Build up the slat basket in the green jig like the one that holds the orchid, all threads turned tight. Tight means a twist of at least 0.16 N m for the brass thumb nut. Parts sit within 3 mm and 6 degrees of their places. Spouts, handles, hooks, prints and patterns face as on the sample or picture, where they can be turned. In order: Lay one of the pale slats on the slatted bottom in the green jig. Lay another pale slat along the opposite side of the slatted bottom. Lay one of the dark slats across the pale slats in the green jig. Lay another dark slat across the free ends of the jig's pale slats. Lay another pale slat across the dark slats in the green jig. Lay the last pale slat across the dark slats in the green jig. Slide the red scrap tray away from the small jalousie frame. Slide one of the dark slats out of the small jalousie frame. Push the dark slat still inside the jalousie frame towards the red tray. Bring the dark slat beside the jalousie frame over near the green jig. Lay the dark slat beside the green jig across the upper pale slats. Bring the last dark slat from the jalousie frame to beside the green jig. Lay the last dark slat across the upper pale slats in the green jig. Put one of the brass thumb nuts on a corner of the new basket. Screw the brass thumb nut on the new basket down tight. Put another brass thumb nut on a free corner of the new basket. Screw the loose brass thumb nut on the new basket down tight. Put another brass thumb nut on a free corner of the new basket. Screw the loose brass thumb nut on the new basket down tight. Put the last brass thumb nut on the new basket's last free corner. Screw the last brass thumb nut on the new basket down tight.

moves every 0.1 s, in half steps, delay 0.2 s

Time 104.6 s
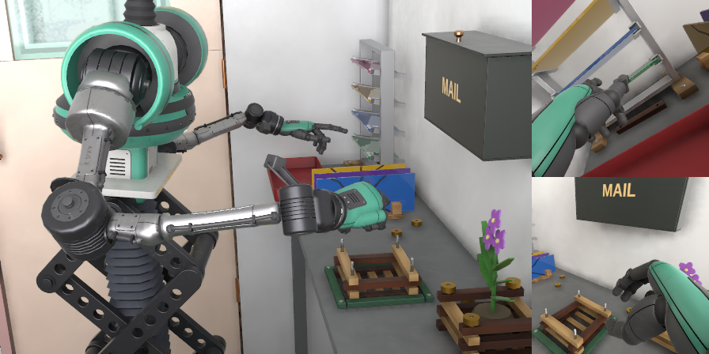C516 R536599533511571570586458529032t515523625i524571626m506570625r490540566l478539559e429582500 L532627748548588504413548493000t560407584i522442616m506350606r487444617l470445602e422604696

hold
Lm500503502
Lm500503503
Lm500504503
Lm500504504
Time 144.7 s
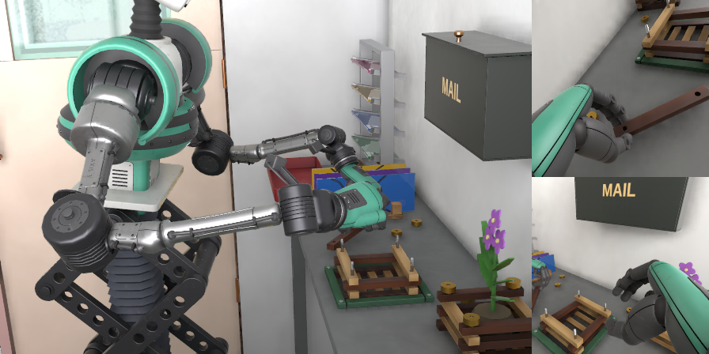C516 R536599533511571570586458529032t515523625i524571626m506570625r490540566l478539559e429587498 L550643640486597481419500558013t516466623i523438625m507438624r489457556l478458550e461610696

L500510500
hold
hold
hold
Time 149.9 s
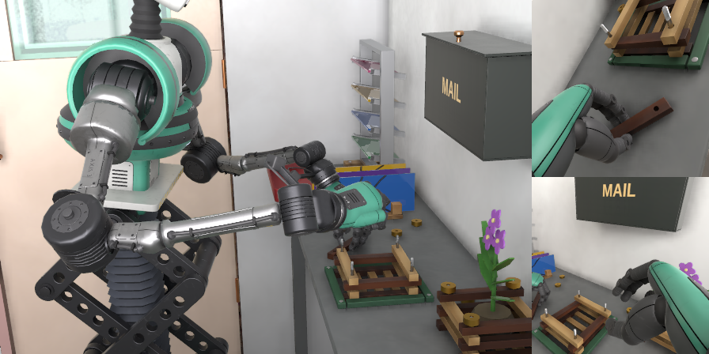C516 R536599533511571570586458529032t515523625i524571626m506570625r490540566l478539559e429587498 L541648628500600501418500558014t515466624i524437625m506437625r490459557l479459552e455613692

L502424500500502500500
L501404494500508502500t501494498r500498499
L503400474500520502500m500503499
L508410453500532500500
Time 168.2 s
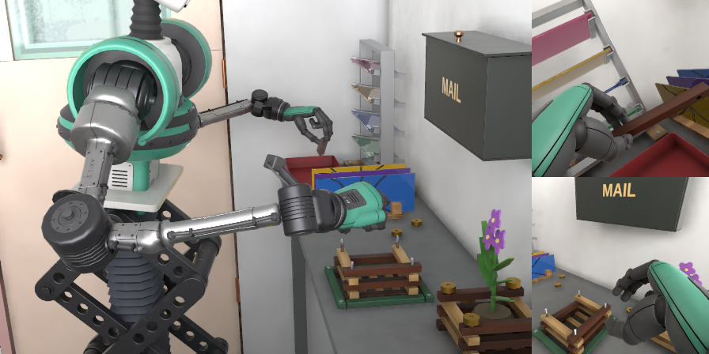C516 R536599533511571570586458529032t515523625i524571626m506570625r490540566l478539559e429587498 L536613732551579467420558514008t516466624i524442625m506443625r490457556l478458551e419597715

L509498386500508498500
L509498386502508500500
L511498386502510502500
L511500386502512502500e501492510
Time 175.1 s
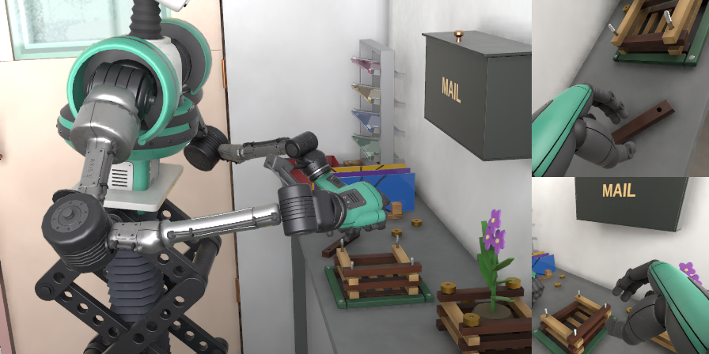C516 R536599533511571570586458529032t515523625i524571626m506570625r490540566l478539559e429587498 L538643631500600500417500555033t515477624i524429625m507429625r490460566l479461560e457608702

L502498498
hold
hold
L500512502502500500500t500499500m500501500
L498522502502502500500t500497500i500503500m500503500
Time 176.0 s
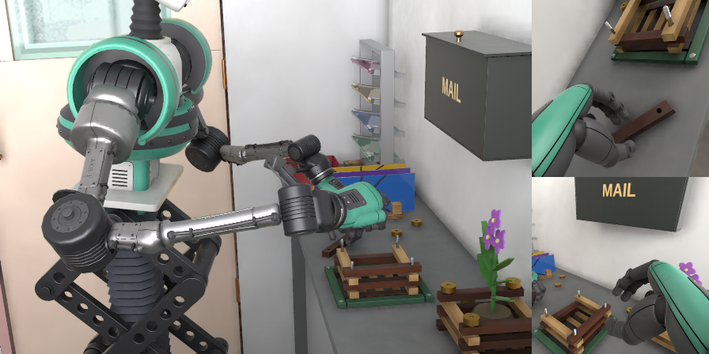C516 R536599533511571570586458529032t515523625i524571626m506570625r490540566l478539559e429587498 L538647631500600501417499556029t515475624i524431625m506431625r490460566l479461560e457609701

L500500500t500502500i500501500m500501500r500500501l500500501
Lt500499500i500502500m500502500
Lt500498501i500503501m500504501
L500500500i500504500
Lt500496500i500505500m500505500
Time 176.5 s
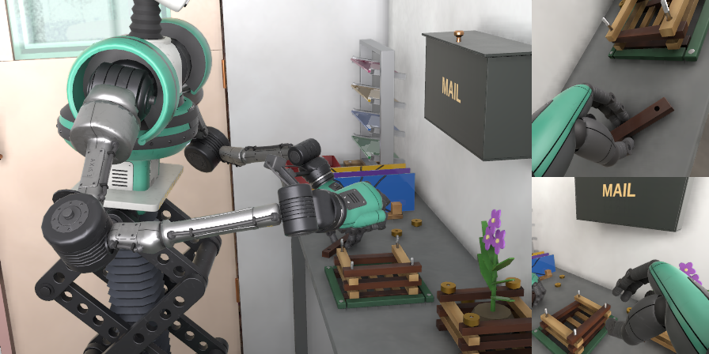C516 R536599533511571570586458529032t515523625i524571626m506570625r490540566l478539559e429587498 L538648631500600501417499556023t515472624i524434625m506434625r490460566l479461559e456609701

Lt500495500i500506500m500506500
Lt500494500i500505500m500506500
Lt500498500i500501500m500501500
Lt500494498i499502499m500501498r500500499
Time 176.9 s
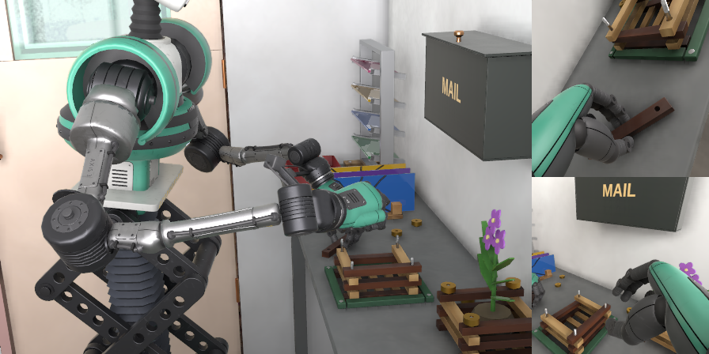C516 R536599533511571570586458529032t515523625i524571626m506570625r490540566l478539559e429587498 L538648631500600501417499556015t515470625i524439626m506439626r490460566l479461559e457609701

Lt501489496i499504498m500503497r500500497l500500497
Lt501487496i499505498m500505497l501500497
Lr500500497
Li499506498m499506498r500500497l501499498
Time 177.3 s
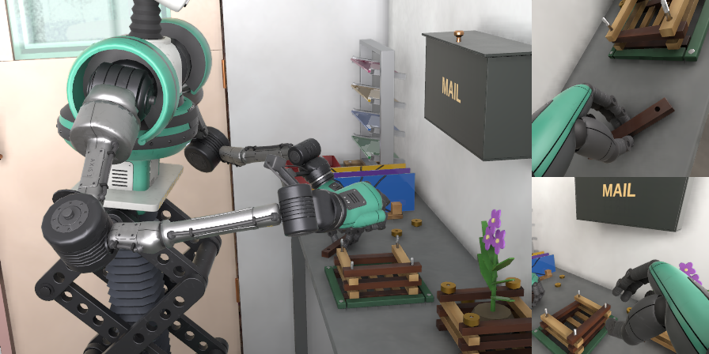C516 R536599533511571570586458529032t515523625i524571626m506570625r490540566l478539559e429587498 L538648631500600501417499556014t515468624i524439625m506439625r490460564l479461557e457609701

Ll501499498
Lr500500497l500500498
Lm500506498r500500497l500500498
hold
Lr500499497l500499498
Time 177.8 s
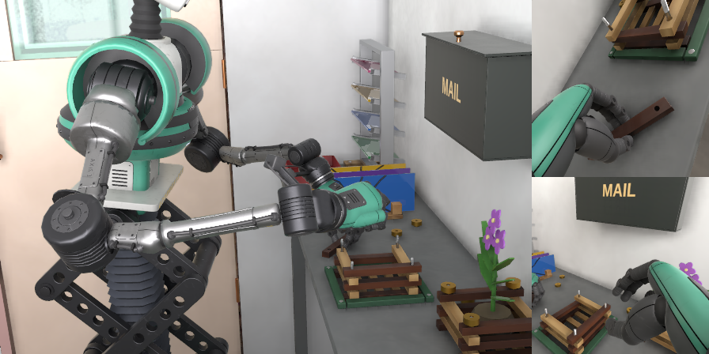C516 R536599533511571570586458529032t515523625i524571626m506570625r490540566l478539559e429587498 L538648631500600501417499556014t515468624i523440625m506440625r490460560l479460555e457609701

L500496500
L500480498t501489497m500505498l500499498
L501458492500502498500t501490497i500505499r499499499
L508442473500520500500l500499499
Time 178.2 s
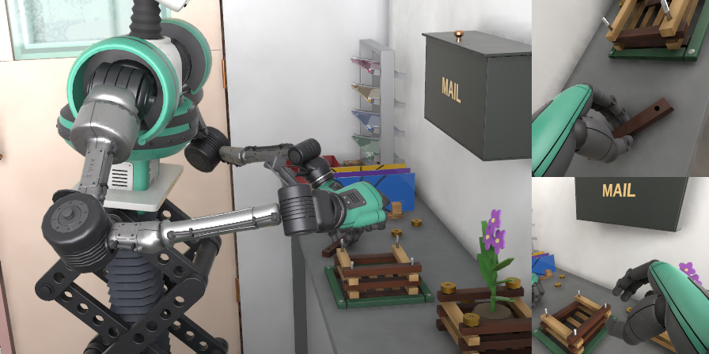C516 R536599533511571570586458529032t515523625i524571626m506570625r490540566l478539559e429587498 L538647631500600501417499556014t515468624i523440625m506440625r490459557l479459552e457609701

L515434450500542500500t500491498r499499499
L522442426500554500500m500504498r500498499
L526454413500558500500i499504499
L527462407500560502500
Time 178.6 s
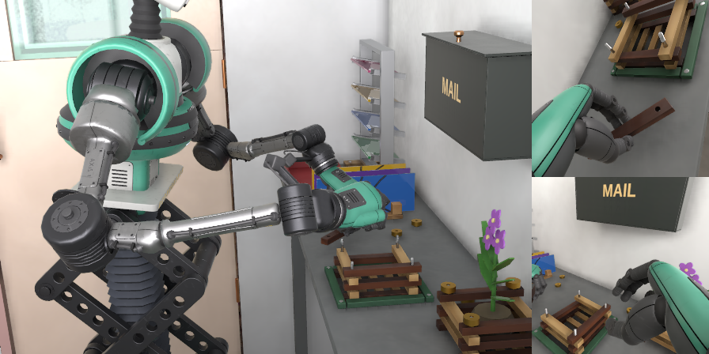C516 R536599533511571570586458529032t515523625i524571626m506570625r490540566l478539559e429587498 L541635624501600501430500571014t515469625i524440626m506440625r490458556l478458551e469606698

L527464407498560502500
L524468408498556500500t501491497
L523474416498550500500
L516486438500540500500
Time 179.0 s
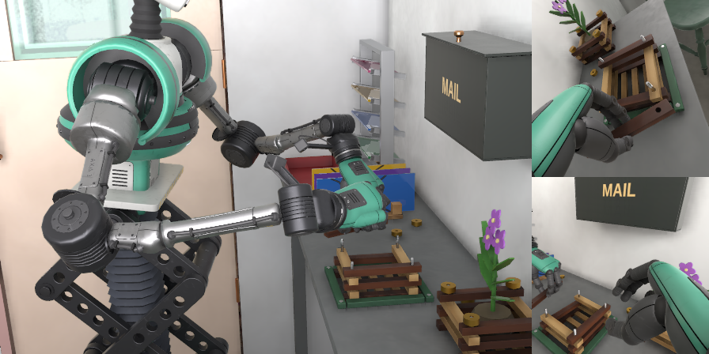C516 R536599533511571570586458529032t515523625i524571626m506570625r490540566l478539559e429587498 L546627604500600501467499594014t515468625i524440626m507439625r490457556l478458551e487601684

L512496459498528500500
L505502480
hold
L500498502500500498500
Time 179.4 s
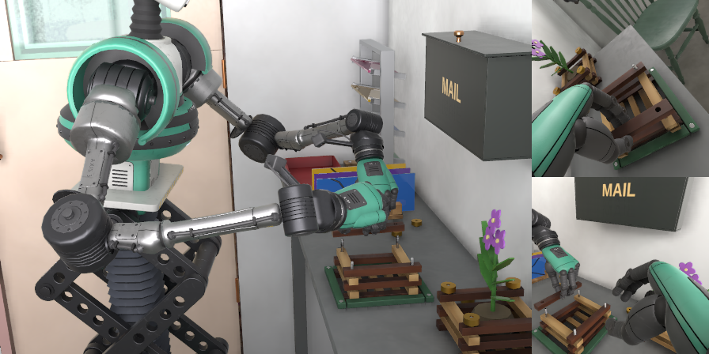C516 R536599533511571570586458529032t515523625i524571626m506570625r490540566l478539559e429587498 L550625592500600501493499600014t515468624i524440626m507439625r490457556l478458551e495596674

hold
L500500500500500500500
L502504500496498501500
L502508500494498503500
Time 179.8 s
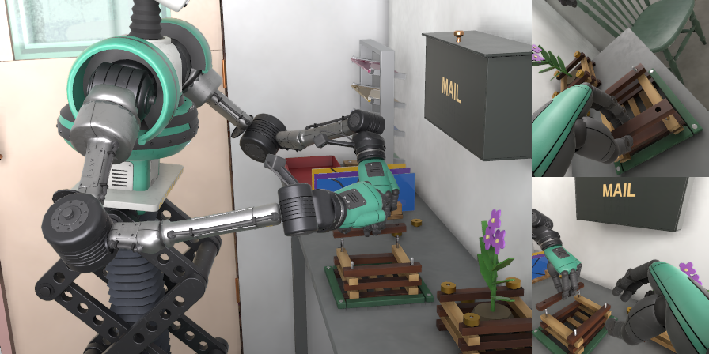C516 R536599533511571570586458529032t515523625i524571626m506570625r490540566l478539559e429587498 L550625592501600501493499600014t515468624i524440626m507439625r490457556l478458551e495596674

L502510500
L500510500
L498510500
L498512500
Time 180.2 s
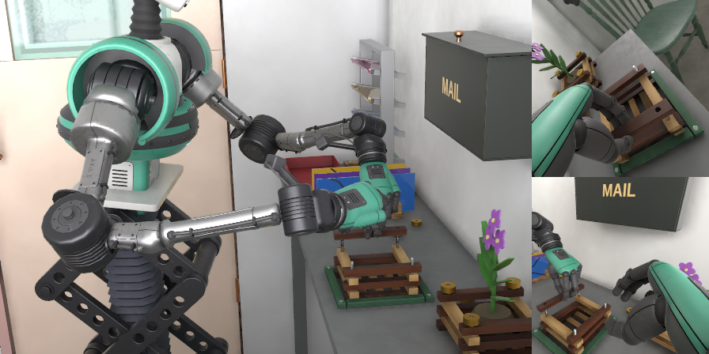C516 R536599533511571570586458529032t515523625i524571626m506570625r490540566l478539559e429587498 L550627592499600498492502600014t515468624i524440626m507439625r490457556l478458551e494597674

hold
hold
hold
Lt502492498i499505498m499504499r500500501
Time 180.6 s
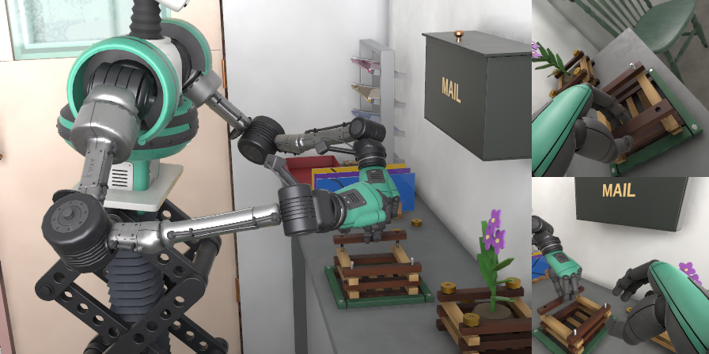C516 R536599533511571570586458529032t515523625i524571626m506570625r490540566l478539559e429587498 L550629592499600498492502600014t515468624i524440626m507439625r490457556l478458551e493597674

L500500500
L500510500
L500520500
L500522502
L500518502
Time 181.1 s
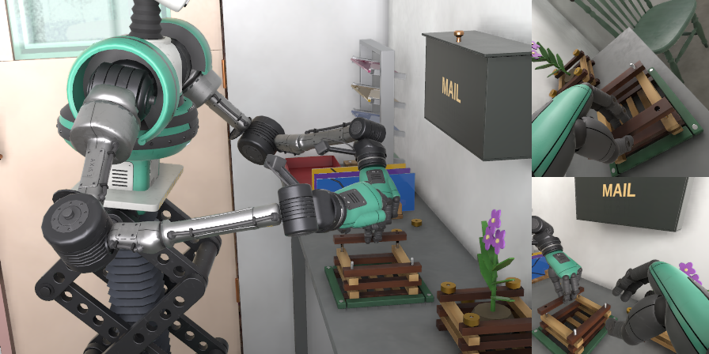C516 R536599533511571570586458529032t515523625i524571626m506570625r490540566l478539559e429587498 L550630592499600498492502600014t516469624i524440625m506440626r490457557l478458551e493598674

L500518502
L500518502t501494499i500503499m500503499
Lt500498500i500501500m500501500
L500512502t500501500i500499500m500499500
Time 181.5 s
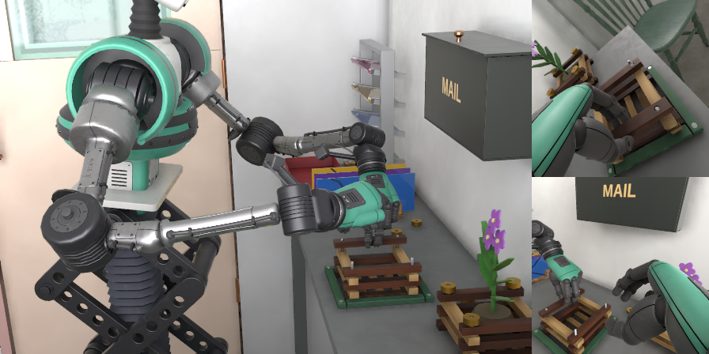C516 R536599533511571570586458529032t515523625i524571626m506570625r490540566l478539559e429587498 L550632592500600497492503600014t516469624i524440625m506440625r490457557l478458551e492598674

Lt500501500i500498500m500498500
L500502502t500502500i500498500m500498500
Lt500502500i500497500m500497500
Lt500505500i500494500m500493500r500501501l500501501
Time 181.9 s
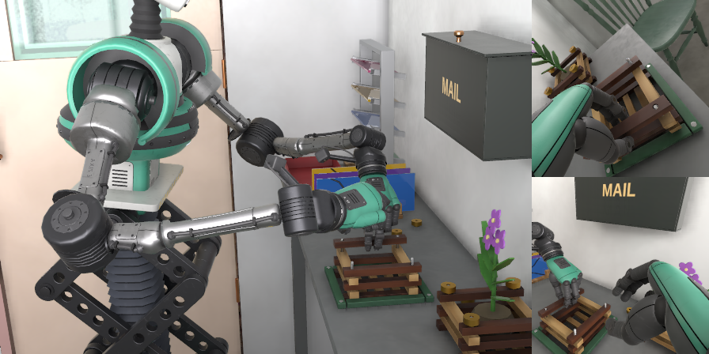C516 R536599533511571570586458529032t515523625i524571626m506570625r490540566l478539559e429587498 L550633592499600498492502600017t516471625i524438625m506438625r490457557l478458551e492599674

Lt500505500i500493500m500492500r500502503l500500503
Li500494500r500501503l500502505
Lr500501506l500501503
Lr500501505l501502505
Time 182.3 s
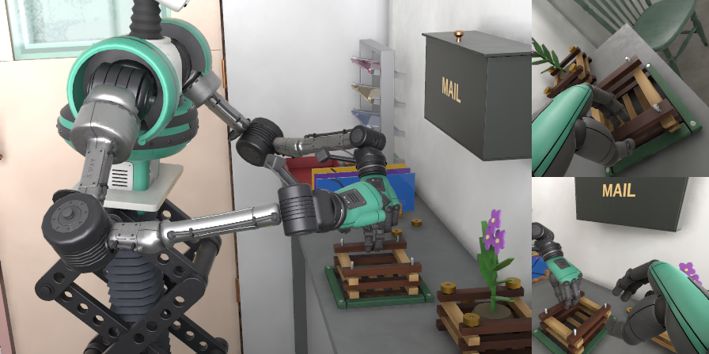C516 R536599533511571570586458529032t515523625i524571626m506570625r490540566l478539559e429587498 L550633592499600498492502600029t515475625i524432625m506431625r490458559l478459553e492598674

L500490502500498500500r500501505l501501503
L503472508500496500500m500501500r500501503l501501503
L512468530500488500500r500500502l500500502
L526478560502474500500e496498544
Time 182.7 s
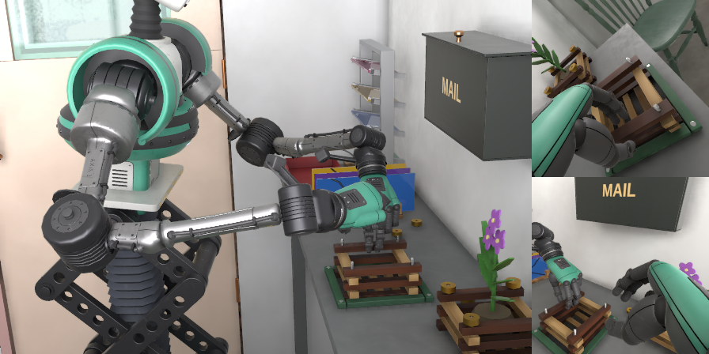C516 R536599533511571570586458529032t515523625i524571626m506570625r490540566l478539559e429587498 L550632592499600498491502600032t515476625i524430625m506430625r490460565l479461558e493598675

L536496581502464500500e486502557
L540508592500460500500
L540516594500458500500
L540520594502458500500
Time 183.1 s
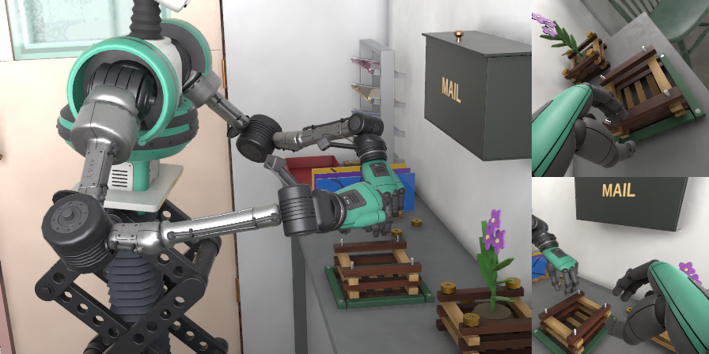C516 R536599533511571570586458529032t515523625i524571626m506570625r490540566l478539559e429587498 L556628605500600499471501596031t515476625i524430625m506430625r490460566l478461560e490598685

L542520592502458500500
L542520592502458500500
L538518590502460500500
L537516586502462500500
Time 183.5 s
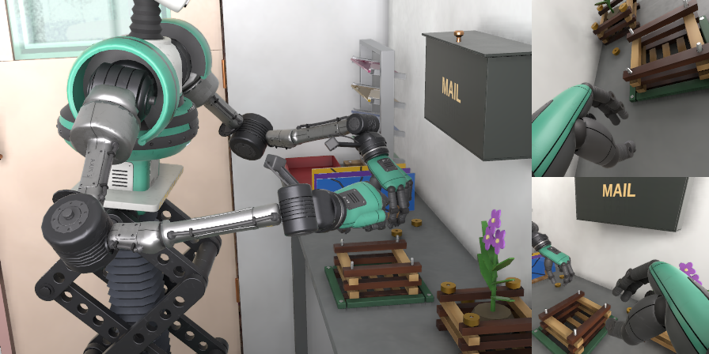C516 R536599533511571570586458529032t515523625i524571626m506570625r490540566l478539559e429587498 L566633628500600499440501580031t515476625i524430625m506430625r490460566l478461560e485599694

L531514573502468500500
L523512554502476500500
L512506530502486500500
L507500511
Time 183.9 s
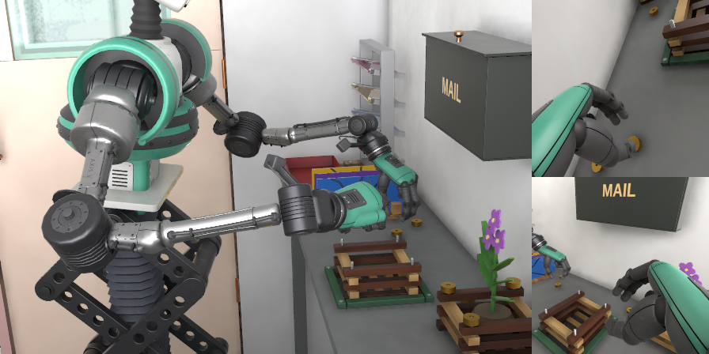C516 R536599533511571570586458529032t515523625i524571626m506570625r490540566l478539559e429587498 L572636643499600500423500564031t515476625i524430625m506430625r490460566l478461560e482599699

hold
L500500500500500500500
L498500500
L498506498
